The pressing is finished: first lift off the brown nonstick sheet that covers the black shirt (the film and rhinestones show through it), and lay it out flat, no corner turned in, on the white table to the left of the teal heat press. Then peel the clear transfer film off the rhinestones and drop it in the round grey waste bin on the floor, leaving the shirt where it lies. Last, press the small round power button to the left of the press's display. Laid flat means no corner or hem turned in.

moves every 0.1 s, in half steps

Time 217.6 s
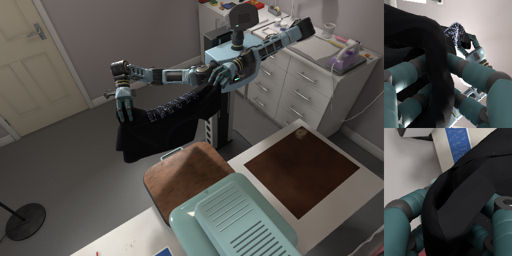C549 R414689438510561422492579561001t518495632i519512632m481510632r481494632e432706533 L509685487420518443485402489001t518500628i519484629m481482630r481500628e624657544

hold
hold
hold
hold
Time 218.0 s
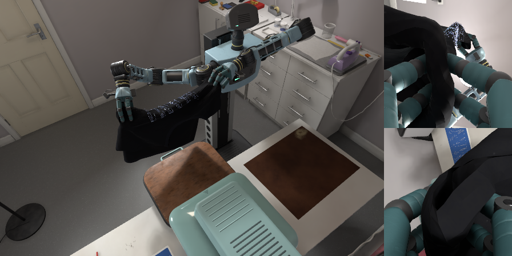C549 R414689438510561422492579561001t518495632i519512632m481510632r481494632e432706533 L509685487420518443485402489001t518500628i519484629m481482630r481500628e624657544

hold
hold
hold
hold
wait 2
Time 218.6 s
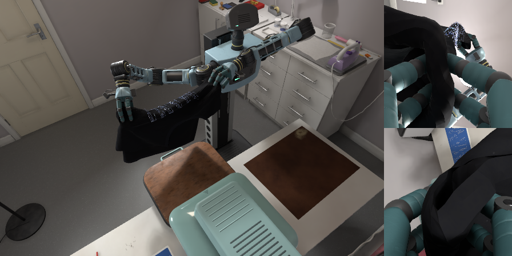C549 R414689438510561422492579561001t518495632i519512632m481510632r481494632e432706532 L509685487420518443485402489001t518500628i519484629m481482630r481500628e624657544

hold
hold
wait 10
R494498518500504500500 L500498508
R485498532500508500500 L498500512
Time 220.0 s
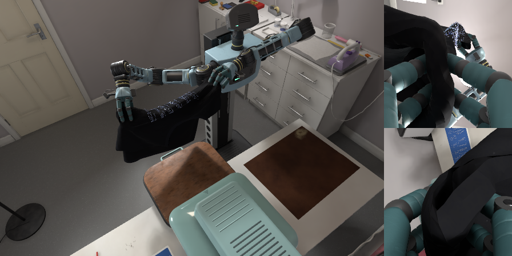C549 R413689438510561422493579561001t518495632i519512632m481510632r481494632e432706533 L509685487420518443485402489001t518500628i519484629m481482630r481500628e624657544

R479498548500512502500 L494504518500500498500
R475500553500514502500e505522524 L491506522
R475502555500514500500e506532516 L491510522
R473506553500516500500e504538504 L492516520
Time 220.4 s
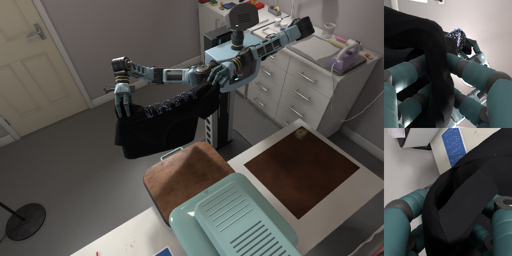C549 R410689445505561421496579561001t518495632i519512632m481510632r481494632e433709537 L508686489420519443484402489001t518500628i519484629m481482630r481500628e623656544

R477510547500516500500e506542504 L494524518
R481516540500514500500e506544498 L496532516
R487530534500510500500e508548496 L496546514
R489548530500506500500e512552504 L496562514
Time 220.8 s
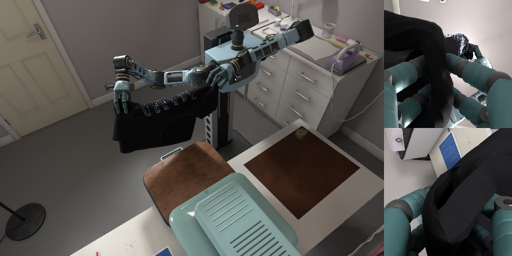C549 R405692453498561421502579561001t518495632i519512632m481510632r481494632e434717538 L507691492420519443484402489001t518500628i519484629m481482630r481500628e622659541

R491564524500506500500e518566502 L498576510
R494574520e522574495 L498586510
R496576512e524574487 L500586506
R500572506e526566493 L502584506
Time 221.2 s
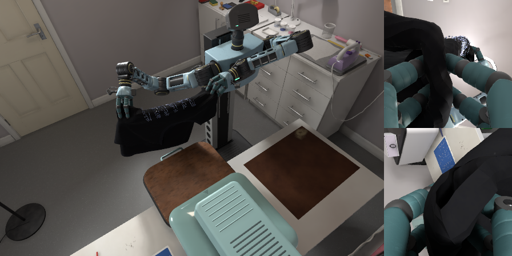C549 R404702456496561421504579561001t518495632i519512632m481510632r481494632e437729538 L506703493420519443484402489001t518500628i519484629m481482630r481500628e622669534

R502568502e524556489 L502580504
R502564502502498502500e526554489 L504576502
R502560500e524548487 L504572500
R504558498500496500500e527548477 L504566498
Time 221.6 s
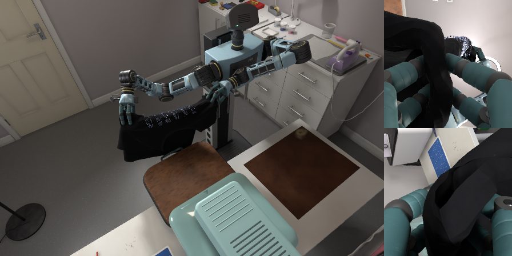C549 R403716456496562421503579561001t518495632i519512632m481510632r481494632e442739536 L506718493420519443484402489001t518500628i519484629m481482630r481500628e621680528

R504552496e529550465 L506560498
R506548494500498500500e531550453 L506554498
R506542494e529544451 L506548498
R506536494500498500500e527536453 L506542498
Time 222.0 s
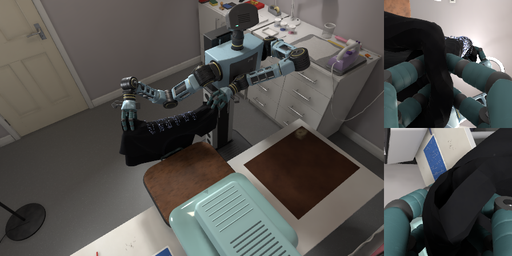C549 R404724455497561421502579561001t518495632i519512632m481510632r481494632e447747530 L507728492420519443484402489001t518500628i519484629m481482630r481500628e621688525

R504524496e519522466 L504528498
Re508510480
hold
hold
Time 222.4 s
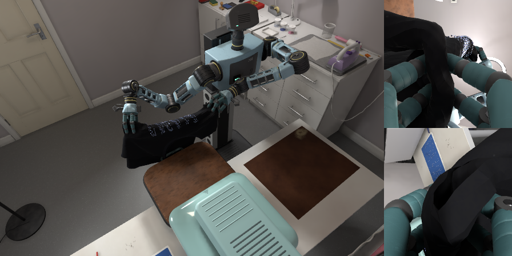C549 R405728454498561421502579561001t518495632i519512632m481510632r481494632e449750525 L507732491420519443484402489001t518500628i519484629m481482630r481500628e621691525

hold
hold
hold
hold
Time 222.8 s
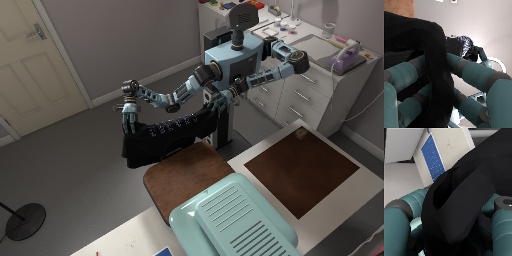C549 R405728454498562421502579562001t518495632i519512632m481510632r481494632e449750525 L507732491420519443484402489001t518500628i519484629m481482630r481500628e621691525

hold
hold
hold
hold
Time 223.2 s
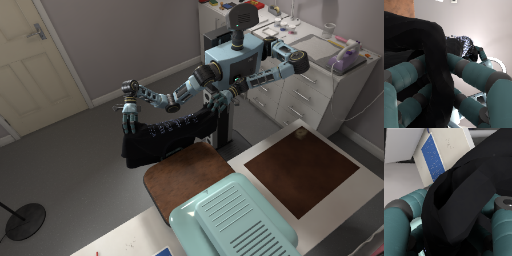C549 R405728454498562421502579562001t518495632i519512632m481510632r481494632e449750525 L507732491420519443484402489001t518500628i519484629m481482630r481500628e621691525

hold
hold
hold
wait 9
R510498488 L510500492
